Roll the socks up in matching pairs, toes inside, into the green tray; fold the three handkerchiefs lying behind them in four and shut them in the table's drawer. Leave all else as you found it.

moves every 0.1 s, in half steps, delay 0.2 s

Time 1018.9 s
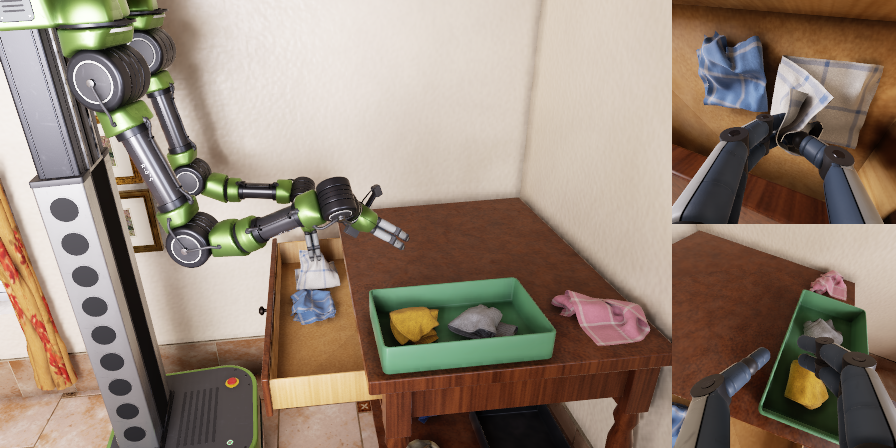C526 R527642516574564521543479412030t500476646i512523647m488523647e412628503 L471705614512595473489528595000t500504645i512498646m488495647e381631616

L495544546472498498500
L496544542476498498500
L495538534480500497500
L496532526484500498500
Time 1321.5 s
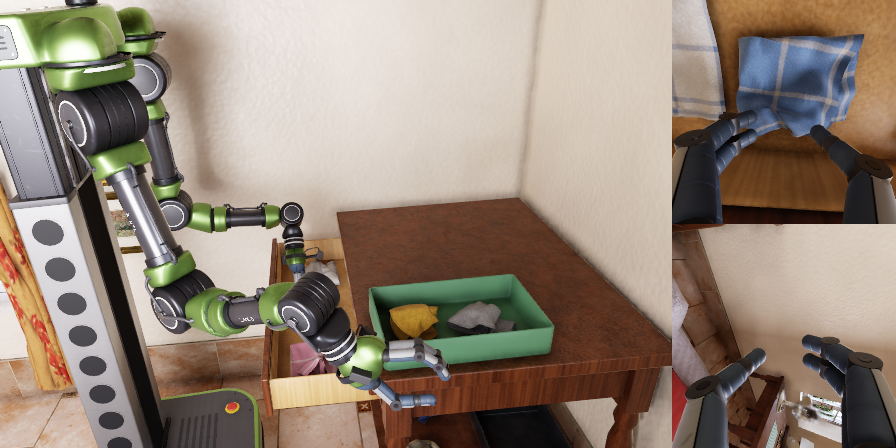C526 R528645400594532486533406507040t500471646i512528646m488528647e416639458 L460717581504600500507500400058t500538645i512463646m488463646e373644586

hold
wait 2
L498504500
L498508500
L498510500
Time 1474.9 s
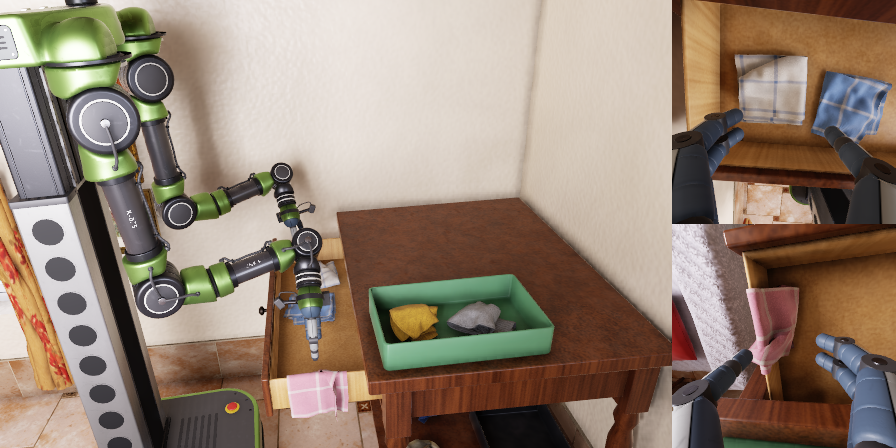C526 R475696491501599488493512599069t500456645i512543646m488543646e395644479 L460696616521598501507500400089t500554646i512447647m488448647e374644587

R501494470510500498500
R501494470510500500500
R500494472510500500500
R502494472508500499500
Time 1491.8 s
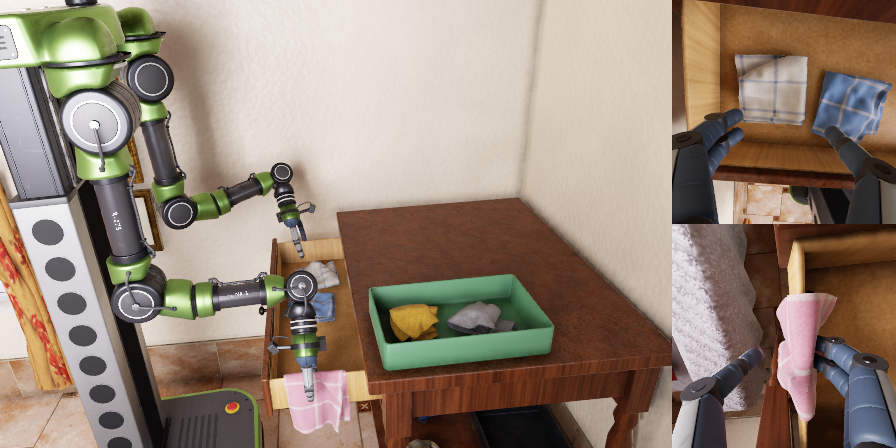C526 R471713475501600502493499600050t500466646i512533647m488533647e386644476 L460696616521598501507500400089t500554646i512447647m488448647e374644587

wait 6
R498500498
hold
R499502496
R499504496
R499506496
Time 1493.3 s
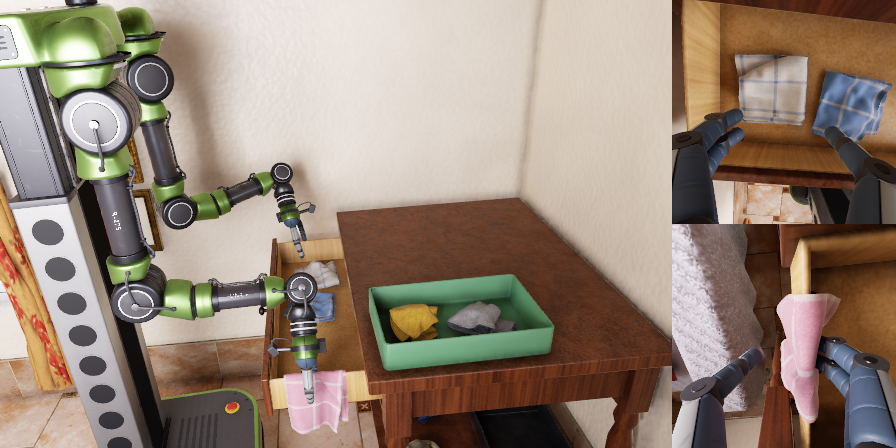C526 R471714474501600502493498600051t500466646i512534647m488534647e386644476 L460696616521598501507500400089t500554646i512447647m488448647e374644587

R498514500
R498514500
R498514500i500497500m500497500
Rm500497499
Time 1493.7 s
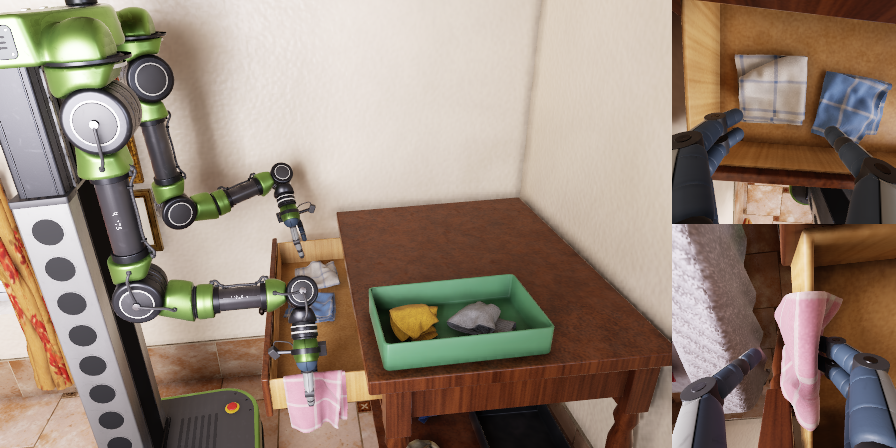C526 R472716474500600502493498600051t500466646i512534647m488534647e386644476 L460696616521598501507500400089t500554646i512447647m488448647e374644587

hold
R498502498i500497499m500497499
hold
hold
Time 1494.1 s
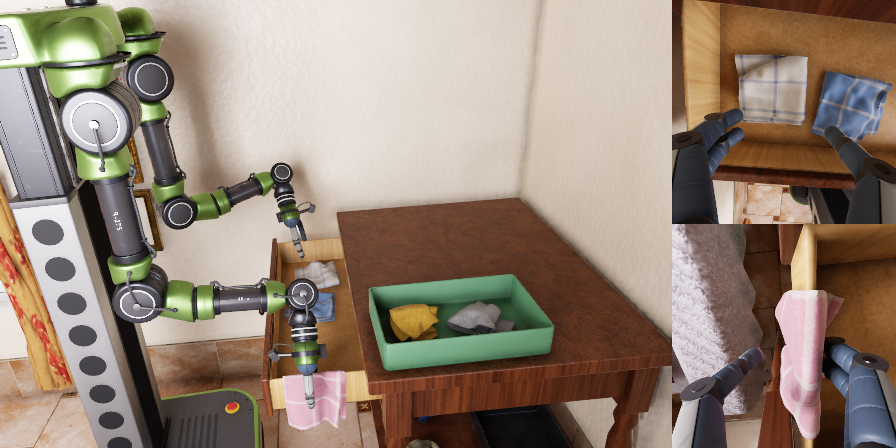C526 R472717474501600502493498600050t500466646i512534647m488534647e387644477 L460696616521598501507500400089t500554646i512447647m488448647e374644587

Rm500497500
hold
Ri500497500
Rm500496500
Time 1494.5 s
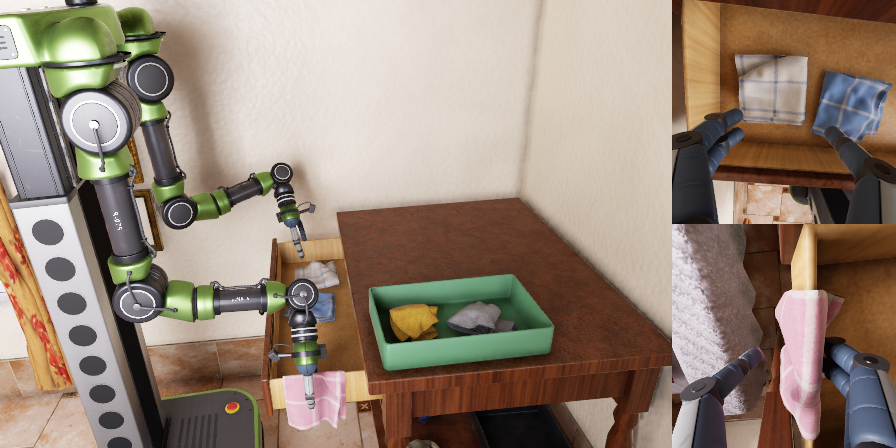C526 R472718474501600502493498600050t500466646i512534646m488534646e387644477 L460696616521598501507500400089t500554646i512447647m488448647e374644587

hold
hold
R498500502i500496500
R497500506
R498500512
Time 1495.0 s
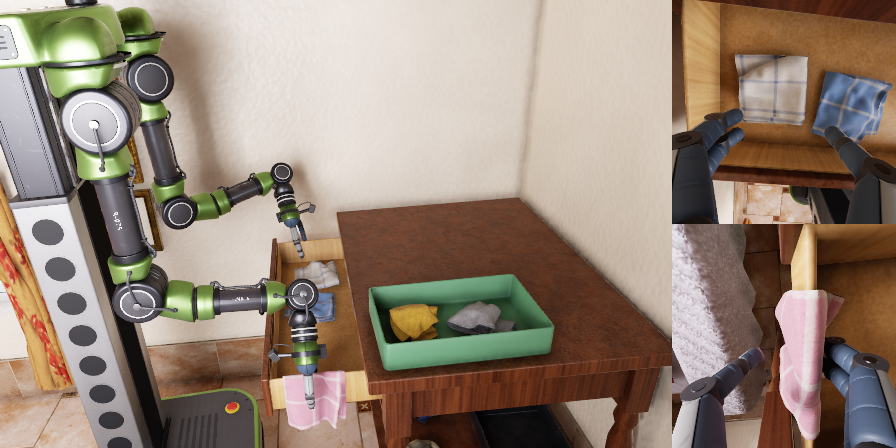C526 R472718474501600502493498600050t500466646i512534647m488534647e387644477 L460696616521598501507500400089t500554646i512447647m488448647e374644587

R498500516
R499498520i500499500m500499500
R499498522i500502500m500502500
R501496520
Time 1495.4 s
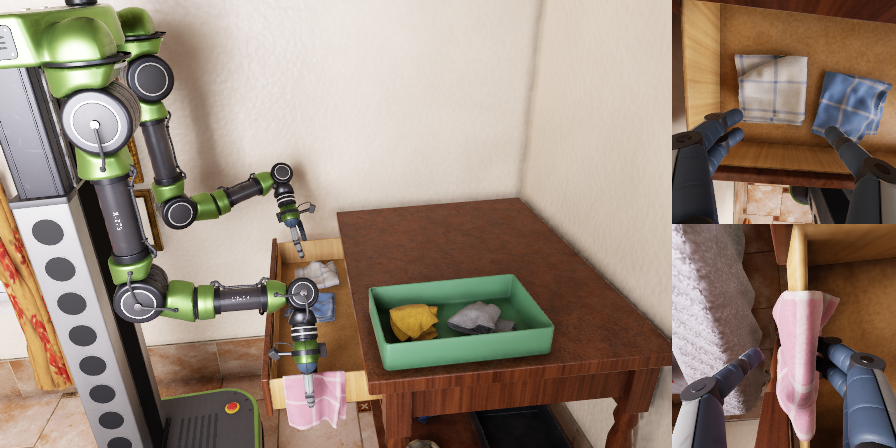C526 R471718476501600501493499600047t500466646i512530647m488530647e387644476 L460696616521598501507500400089t500554646i512447647m488448647e374644587

R504492515
R511488510i500502500
R514484504i500501500m500501500
R518482503
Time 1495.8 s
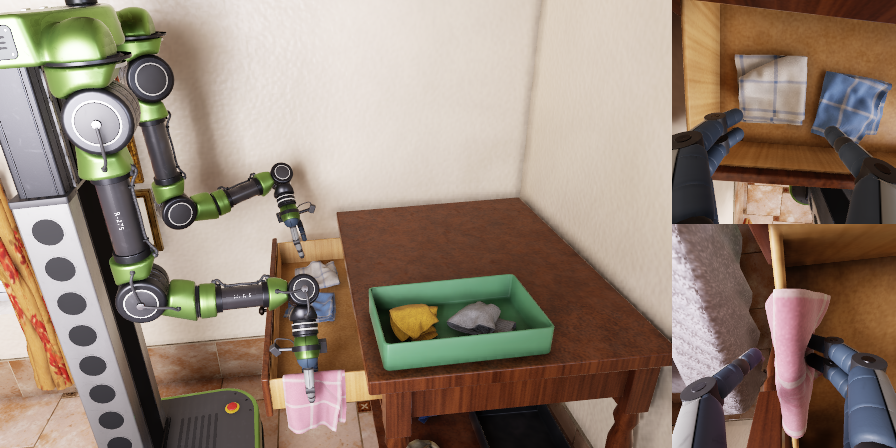C526 R472717479501600501493499600049t500466646i512532647m488532647e388644477 L460696616521598501507500400089t500554646i512447647m488448647e374644587

R518480501
R516482500
R512486500
hold
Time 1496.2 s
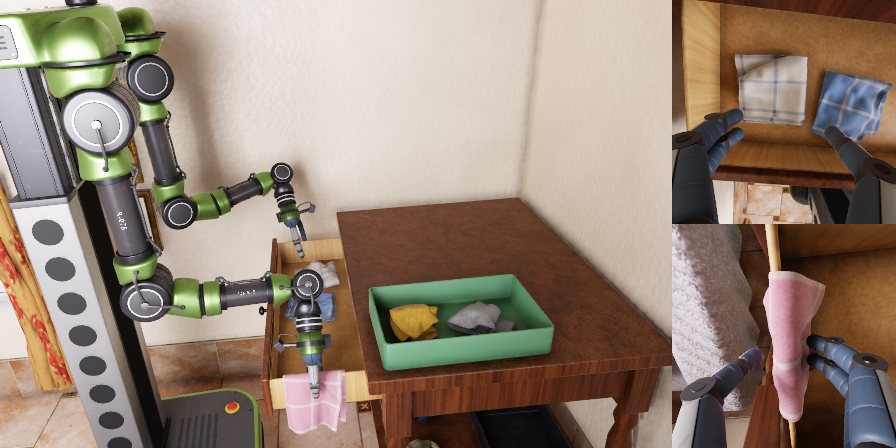C526 R475715479501600502493498600049t500466646i512533647m488533646e390644477 L460696616521598501507500400089t500554646i512447647m488448647e374644587

hold
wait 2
R499494504
R499490508
R498484510
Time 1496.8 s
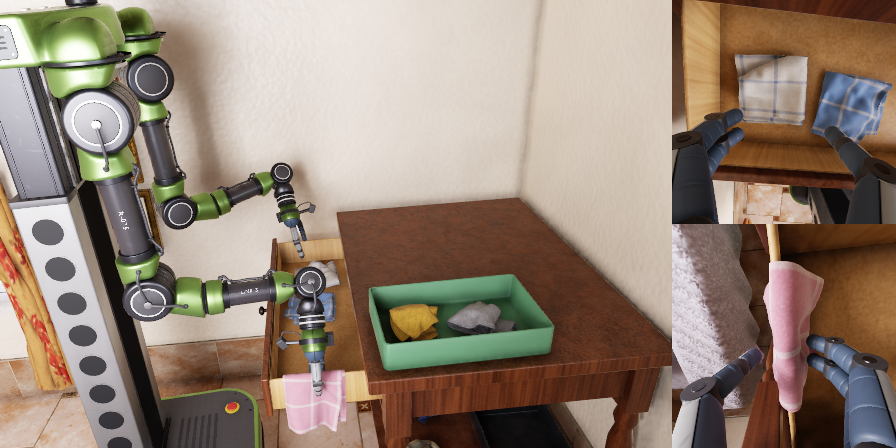C526 R476713479501600502493499600049t500466646i512533647m488533646e391644477 L460696616521598501507500400089t500554646i512447647m488448647e374644587

R497480508
R497476504
R498472500
R499472496
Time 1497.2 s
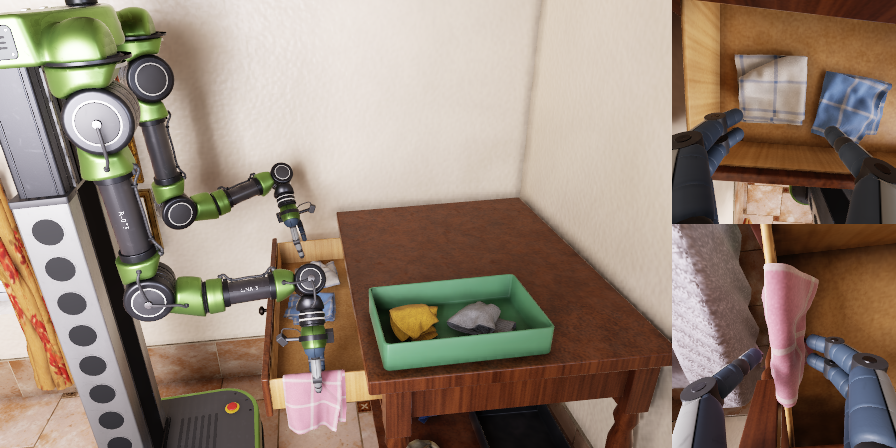C526 R476712481501600501493499600049t500466646i512533647m488533646e391644477 L460696616521598501507500400089t500554646i512447647m488448647e374644587

R499472494
R500476490
R500482486
R501486482
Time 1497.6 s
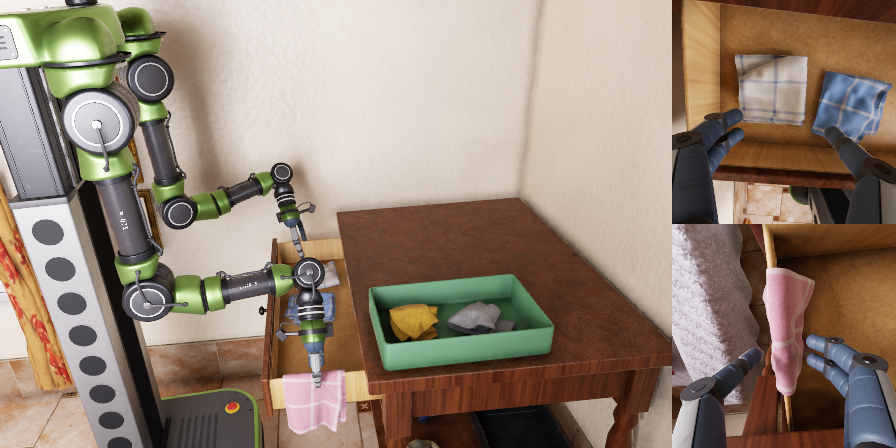C526 R476707480501600502493499600049t500466646i512533647m488533646e391644477 L460696616521598501507500400089t500554646i512447647m488448647e374644587

R499492480
R499498480
R499504482
R500510484
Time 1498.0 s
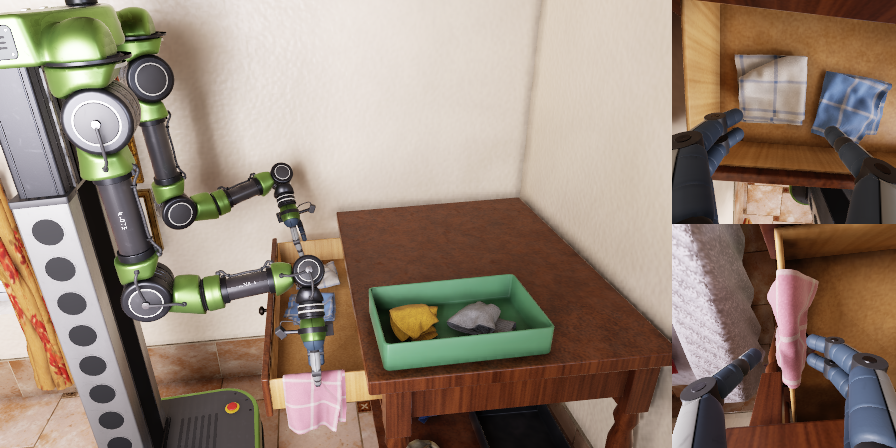C526 R476705478501600502493498600049t500466646i512533647m488533646e390644477 L460696616521598501507500400089t500554646i512447647m488448647e374644587

R500512486
R500514490
R499514494
R498516498
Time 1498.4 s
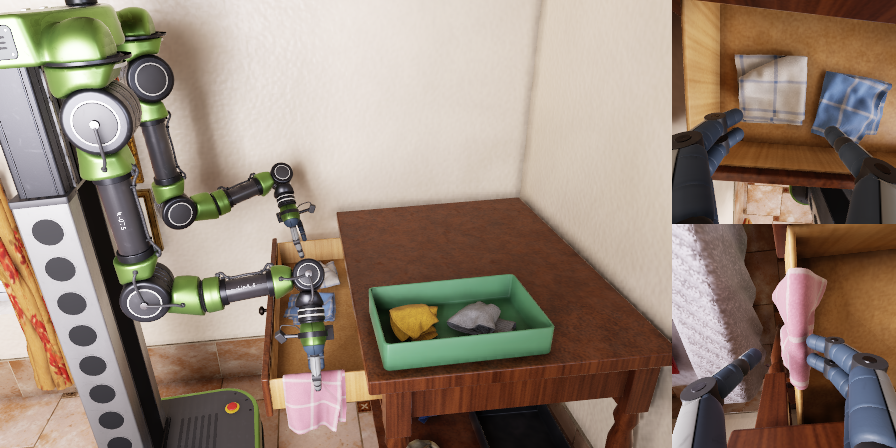C526 R476706475500600502493498600049t500466646i512533647m488533646e390644477 L460696616521598501507500400089t500554646i512447647m488448647e374644587

R498516498
R498516500
R498514498
R498514498
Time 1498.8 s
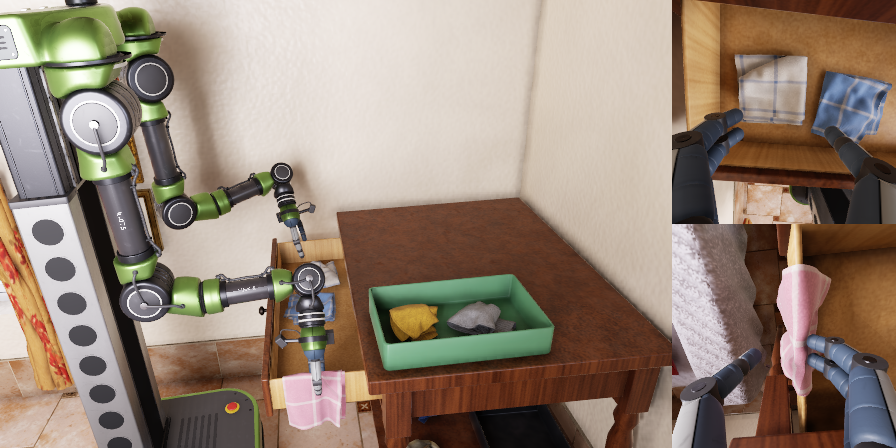C526 R476709475501600502493498600049t500466646i512533647m488533646e390644477 L460696616521598501507500400089t500554646i512447647m488448647e374644587

R500514498
R498514500
R498512500
hold
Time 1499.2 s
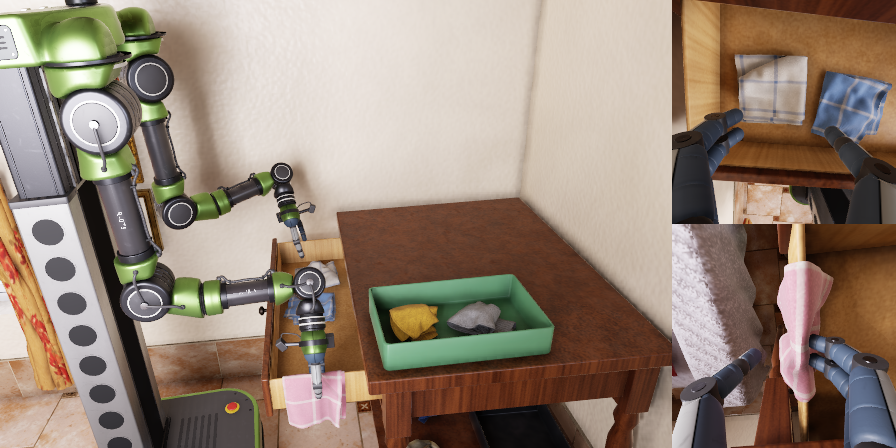C526 R476711475501600502493498600050t500466646i512533647m488533646e390644477 L460696616521598501507500400089t500554646i512447647m488448647e374644587

hold
hold
hold
hold
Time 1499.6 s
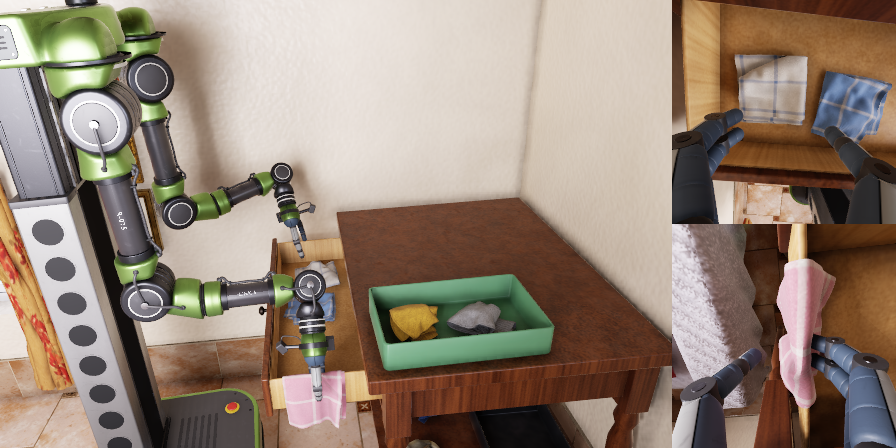C526 R476713475501600502493499600050t500466646i512533647m488533646e390644477 L460696616521598501507500400089t500554646i512447647m488448647e374644587

hold
R500502498m500499500
R500504498t500503500i500497500m500497500
R500504500t500507498i500495499m500495499
R497502504t500503500i500497500m500497500
R497502506t500503500i500495500m500495500
R497500506t500503500i500495500
R497500508t500504500i500495500m500495500
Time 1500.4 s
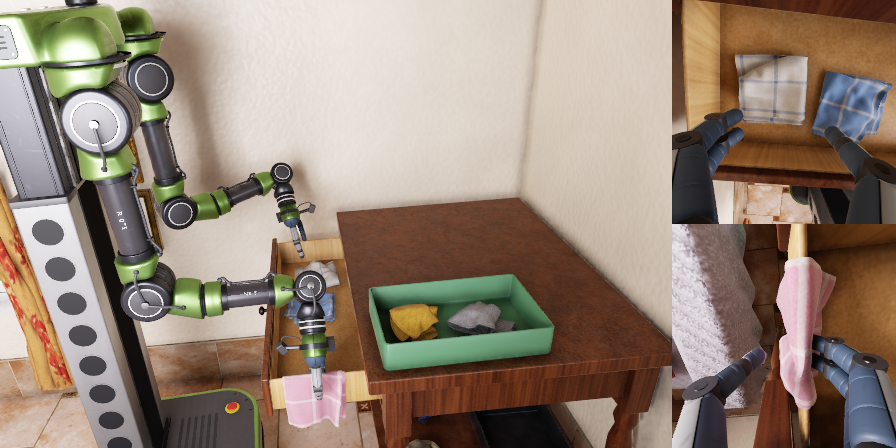C526 R476713475501600502493498600044t500471645i512532646m488532646e391644477 L460696616521598501507500400089t500554646i512447647m488448647e374644587

R499500508t500504500i500495500m500495500
R499500508t500504500i500495500m500495500
R499500508t500504500i500495500m500495500
R497498508t500504500i500495500m500495500
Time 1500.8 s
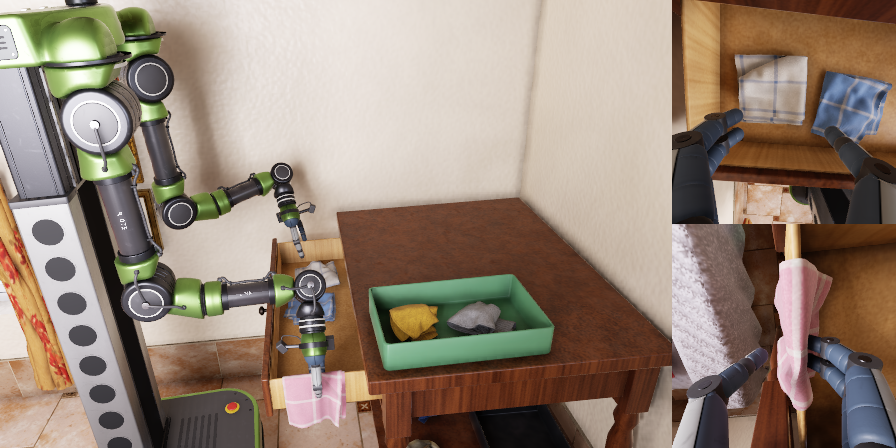C526 R476713476501600502493499600036t500474645i512528647m488528647e391644477 L460696616521598501507500400089t500554646i512447647m488448647e374644587

R497498508t500503500i500495500m500495500
Rt500501500i500499500m500499500
Rt500508497i500493498m500493498
Rt500501500i500497500m500497500
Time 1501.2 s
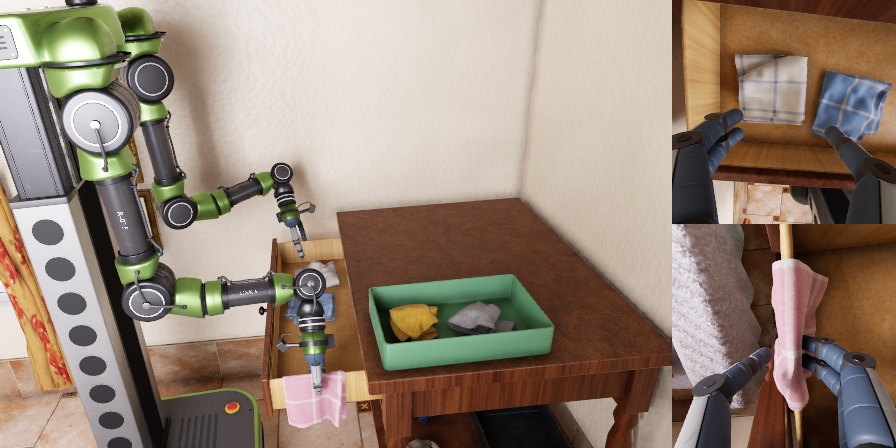C526 R476713477501600501493499600027t500479645i512522647m488522647e391644477 L460696616521598501507500400089t500554646i512447647m488448647e374644587

Rt500506498i500494498m500494498
Rt500497502i500499501m500499501
Rt500504499i500495499m500496499
Rt500496501i500499500m500499500
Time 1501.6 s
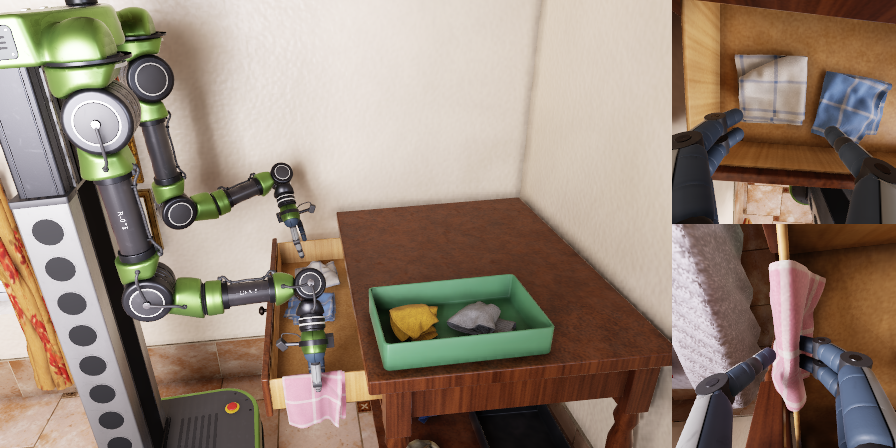C526 R476713478501600502493498600019t500483644i512520646m488520646e391644477 L460696616521598501507500400089t500554646i512447647m488448647e374644587

Rt500497501m500499500
Rt500501501i500495500m500496500
R500500500t500503501m500495500
Rt500504501i500494500m500494500
R500500502t500504500i500493499m500493499
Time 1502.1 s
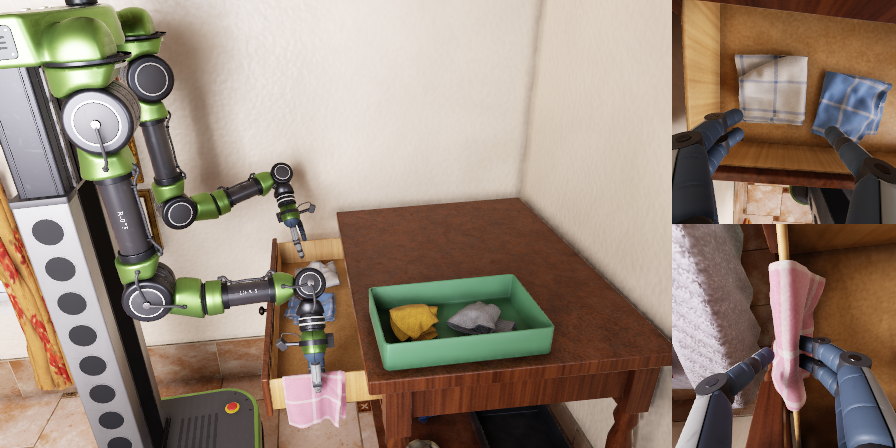C526 R476713478501600502493498600022t500481645i512520647m488520647e391644477 L460696616521598501507500400089t500554646i512447647m488448647e374644587

Rt500505500i500492499m500493499
R498500502t500506500i500492499m500492499
Rt500505500i500497499m500497499
R498500500t500505500m500498499
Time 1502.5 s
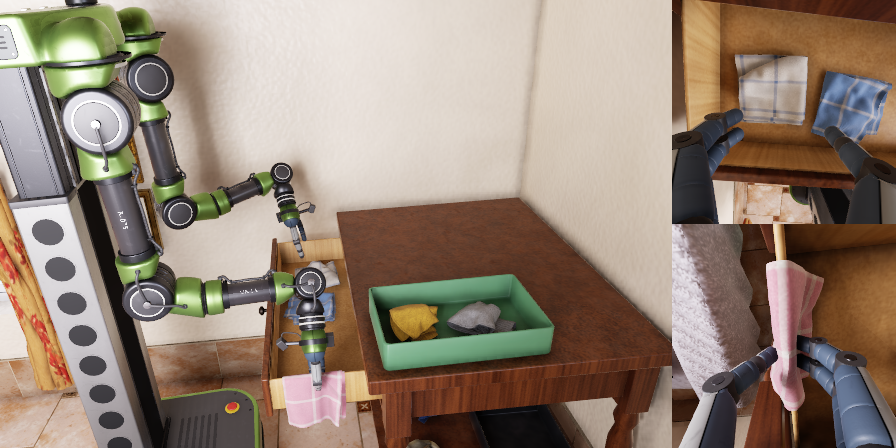C526 R476713478501600502493498600014t500486646i512517648m488517648e391644477 L460696616521598501507500400089t500554646i512447647m488448647e374644587

R498500500t500506500
R498500502t500506500
R499500504t500506499
Rt500505497i500494498m500495498
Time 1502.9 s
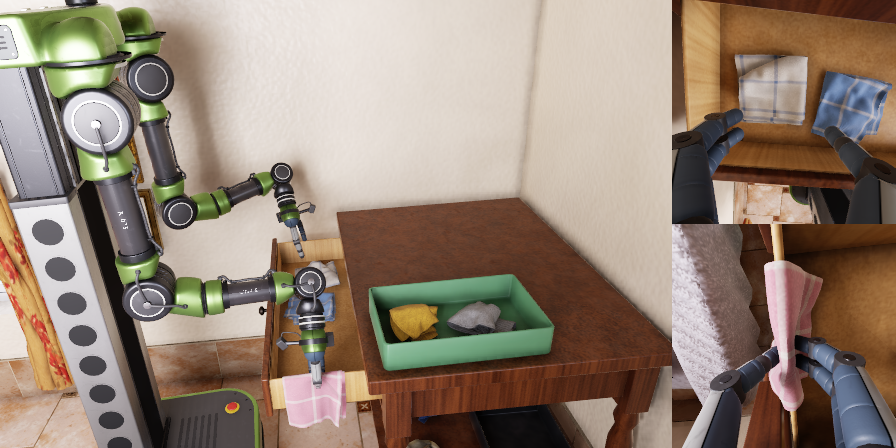C526 R476713479501600502493498600008t500492646i512516648m488517647e391644477 L460696616521598501507500400089t500554646i512447647m488448647e374644587

Rt500508496i500492498m500492498
hold
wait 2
R498498502
R498496500
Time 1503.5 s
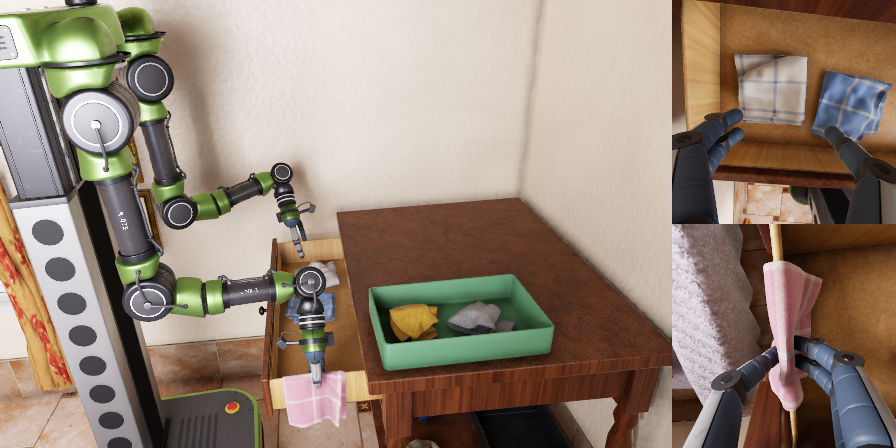C526 R476713479501600501493499600007t500491647i512515648m488516647e391644477 L460696616521598501507500400089t500554646i512447647m488448647e374644587

R498494500
R500490500
R500486502
R500482502
R500482502
R498484500
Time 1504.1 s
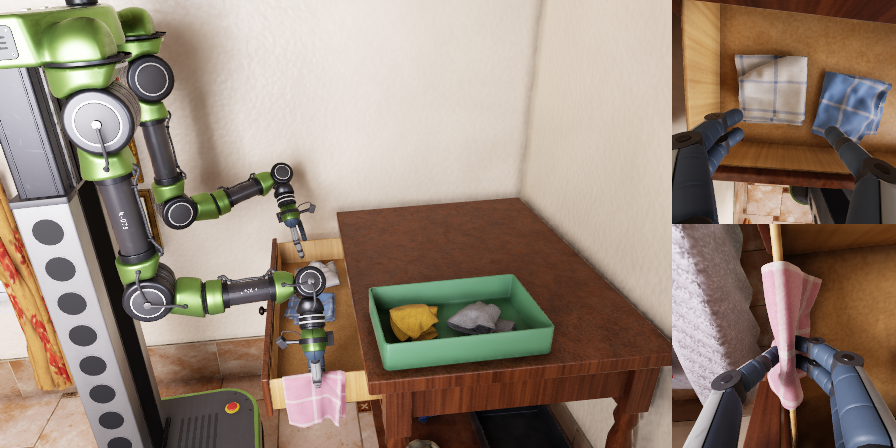C526 R476712479500600501493499600007t500491647i512515648m488516648e391644477 L460696616521598501507500400089t500554646i512447647m488448647e374644587

R498486500
R498488502
R498488502
R498490502
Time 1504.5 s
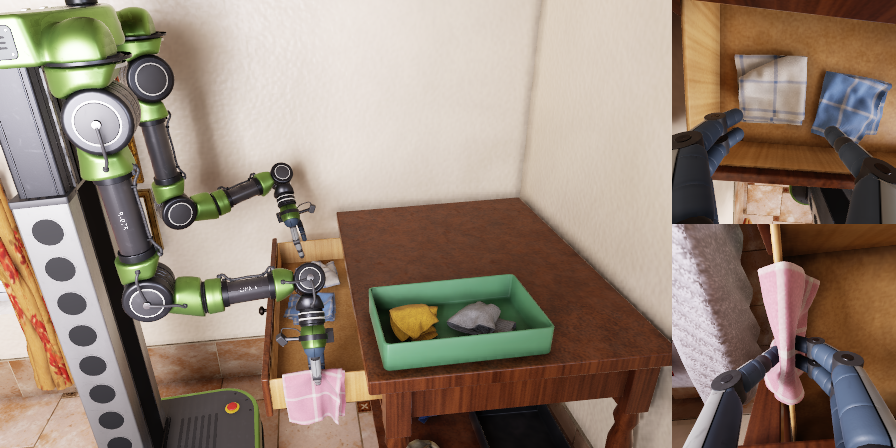C526 R476710479501600502493499600007t500491647i512515648m488515648e391644477 L460695616521598501507500400089t500554646i512447647m488448647e374644587

R498490502
R500490502
R500490502
R500490502
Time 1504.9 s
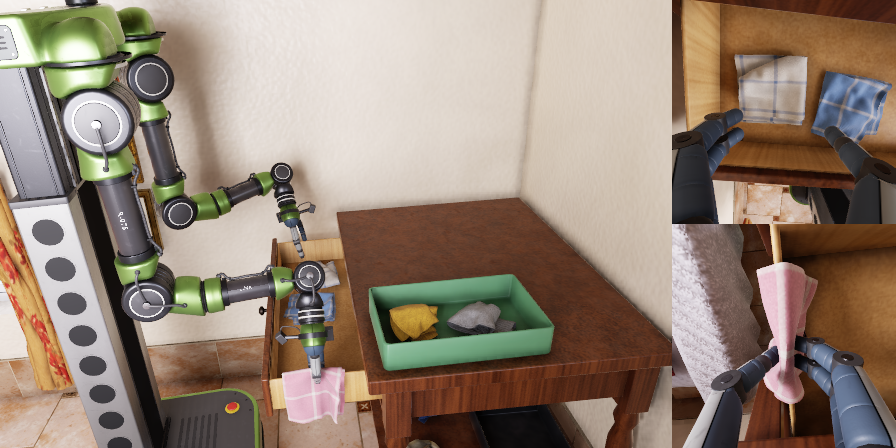C526 R476709479501600501493499600007t500491647i512515648m488515647e390644477 L460695616521598501507500400089t500554646i512447647m488448647e374644587

R500490502
R498490502
R498492502
R498494502i500495498
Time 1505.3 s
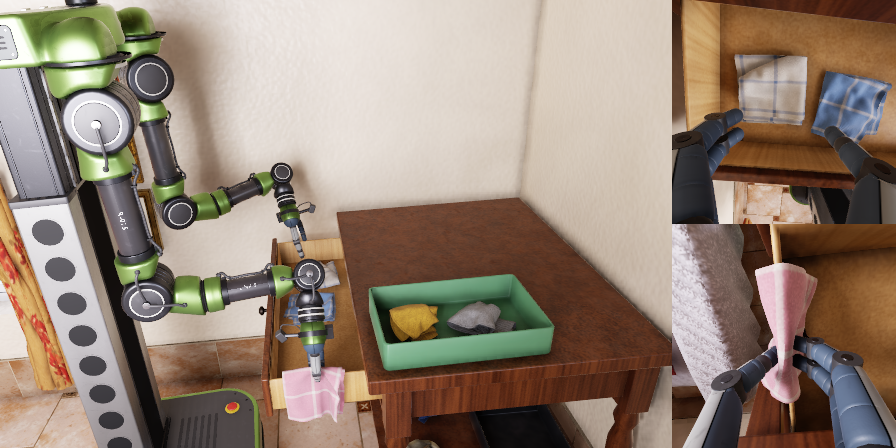C526 R476708479501600501493499600006t500491647i512514647m488514647e390644477 L460695616521598501507500400089t500554646i512447647m488448647e374644587

R498494502
R498494502t500508497
R498494502
R498494502
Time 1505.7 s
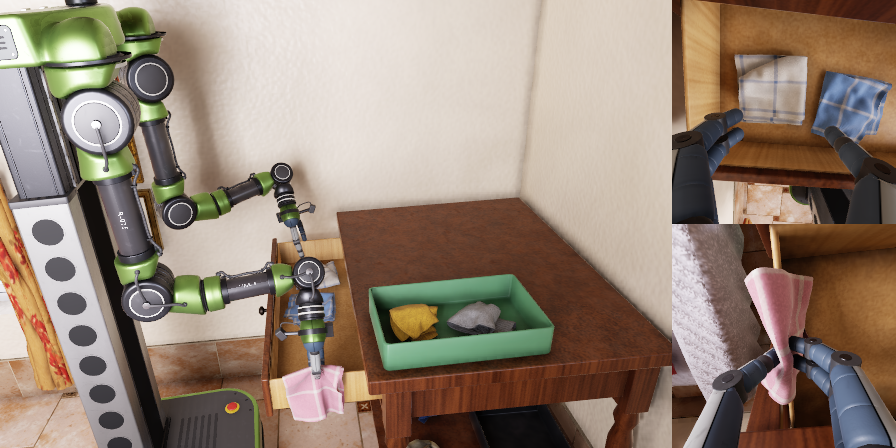C526 R476707479501600501493499600001t500494646i512511646m488512647e390644477 L460696616521598501507500400089t500554646i512447647m488448647e374644587

Rm500497499
R498494500
hold
hold
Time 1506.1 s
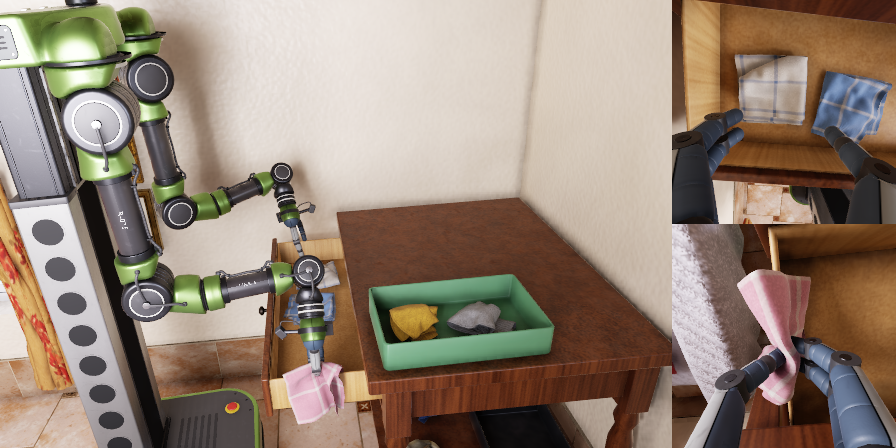C526 R476706480501600502493499600000t500497645i512511646m488511646e390644477 L460696616521598501507500400089t500554646i512447647m488448647e374644587

hold
hold
hold
hold
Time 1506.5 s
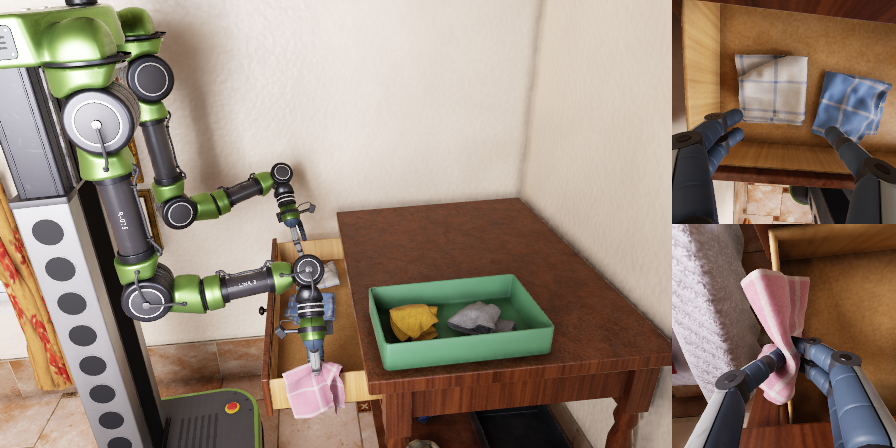C526 R476705480501600502493499600000t500497645i512511646m488511646e390644477 L460696616521598501507500400089t500554646i512447647m488448647e374644587

hold
hold
hold
hold
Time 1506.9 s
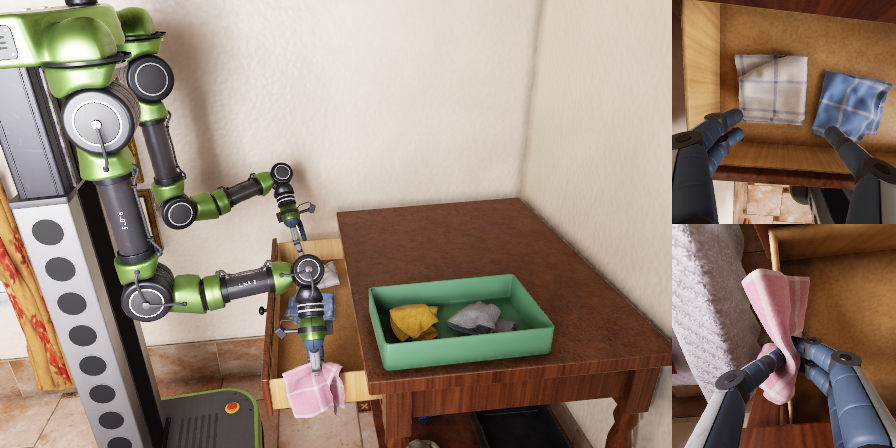C526 R476705480501600502493499600000t500497645i512511646m488511646e390644477 L460696616521598501507500400089t500554646i512447647m488448647e374644587

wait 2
R497500504498500500500
R499498508t500507497i500494498m500495498
R498498514496500499500
R497498518496500499500m500494498
R496498524494498499500
R496498526494500499500
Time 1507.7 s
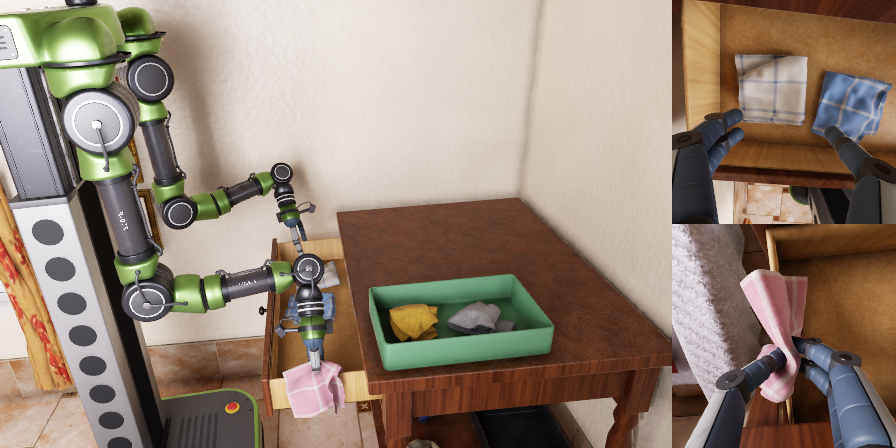C526 R476705480501600500493500600000t500497645i512511646m488511646e391644477 L460696616521598501507500400089t500554646i512447647m488448647e374644587

R498498528494500499500
R498498528494500501500t500507497
R497498530494500501500
R497498530492500501500
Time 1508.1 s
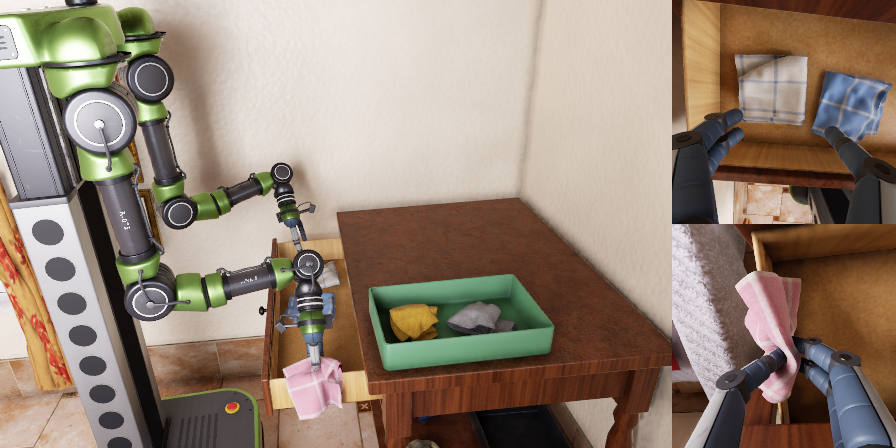C526 R475705484501600497493503600000t500497645i512511646m488511646e391644478 L460696616521598501507500400089t500554646i512447647m488448647e374644587

R495500530492500499500i500493498
R496500528492500499500
R496498528494500499500
R498498526494500501500
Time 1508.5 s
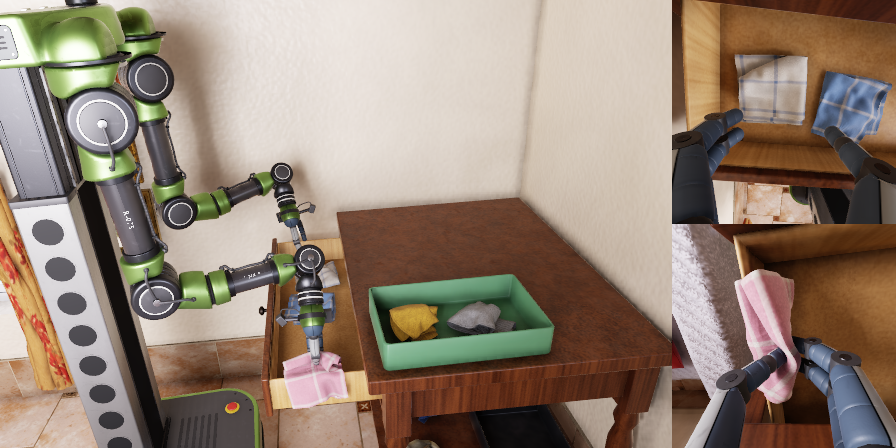C526 R475705489501600493493507600000t500497645i512511646m488511646e393644479 L460696616521598501507500400089t500554646i512447647m488448647e374644587

R498500526494500501500t500508496
R498502526492500499500
R496506526492500499500
R496510526
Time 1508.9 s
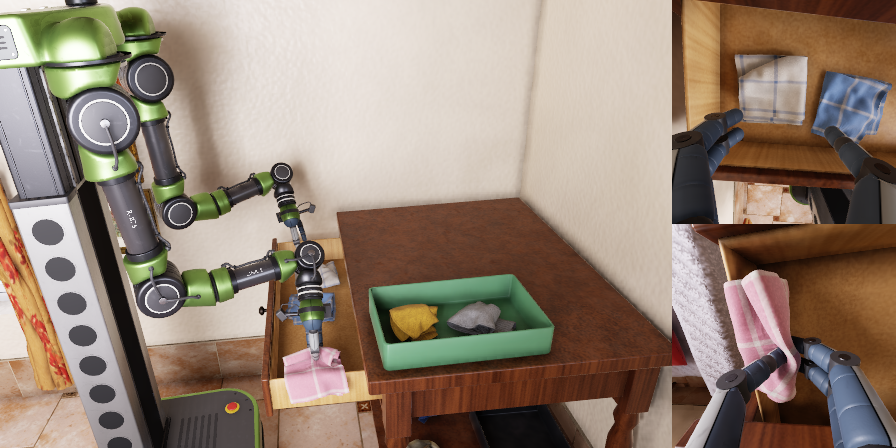C526 R475705493501599489493511599000t500497645i512511647m488511646e395644480 L460696616521598501507500400089t500554646i512447647m488448647e374644587

R496512526494500499500
R496514526494500499500
R496516524492500499500
R497518522492500501500
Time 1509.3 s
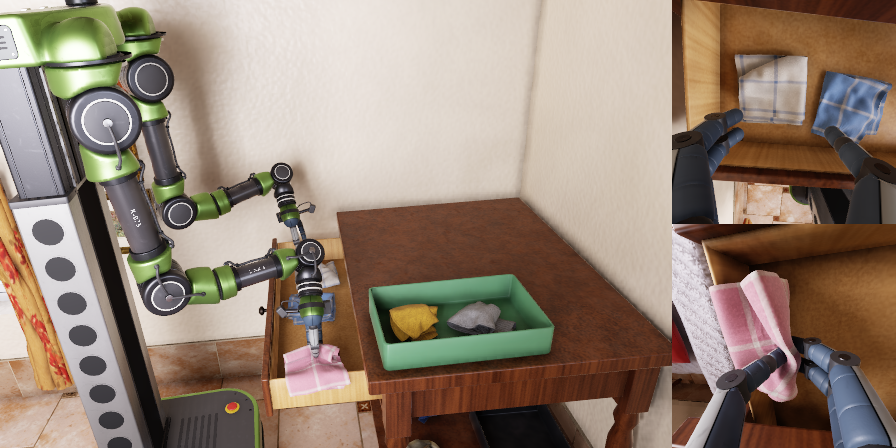C526 R475707497501599486493515599000t500497645i512511647m488511646e397644481 L460696616521598501507500400089t500554646i512447647m488448647e374644587

R499516522
R499516520494500499500
R498514516496500499500
R496512512
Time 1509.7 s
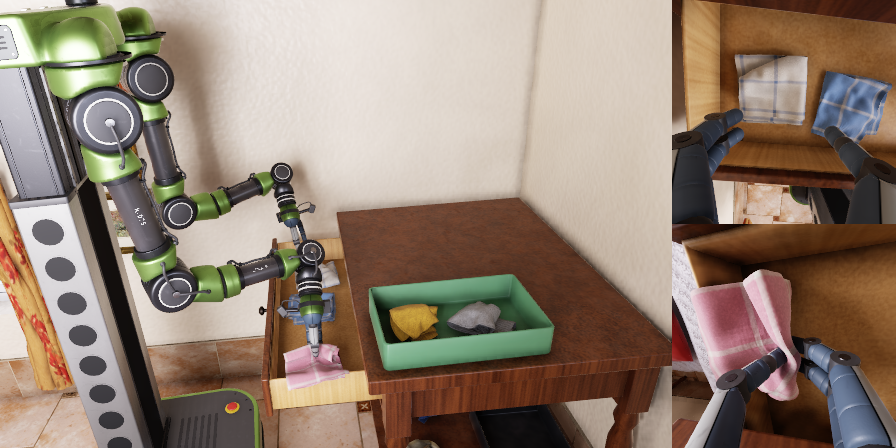C526 R474709500501598481493519598000t500497645i512511647m488511646e400644483 L460696616521598501507500400089t500554646i512447647m488448647e374644587

hold
hold
hold
hold
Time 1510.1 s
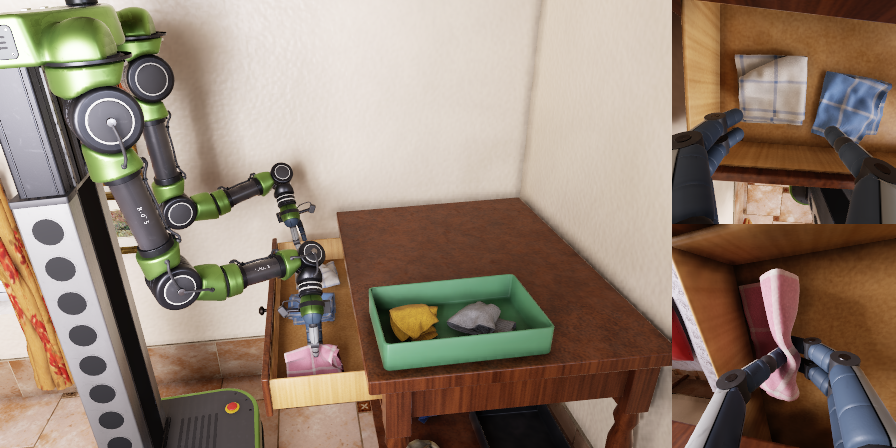C526 R474711503502598479493521598000t500498645i512511647m488511646e401643485 L460696616521598501507500400089t500554646i512447647m488448647e374644587

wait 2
R499500504498500500500
R499502508
R498506512496500499500
R498508516496500499500
